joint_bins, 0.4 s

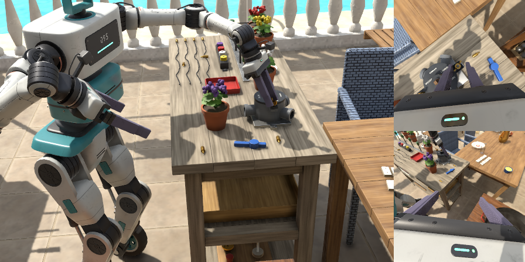R joints 50 80 -15 87 -60 94 -38, 457 -401 342, 39 64 -66, 81 -58 -9, 128. L joints 83 37 -83 76 -110 71 35, 664 227 113, 42 -4 -91, -10 -100 0, 40. Torso joints 365. Base. Camera 1027 -1328 932, -34 79 -51, 93 36 -5

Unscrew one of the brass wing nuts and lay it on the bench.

129 127 128 128 127 128 128 255 128 112 127 127 122 133 143 80 128 128 128 128
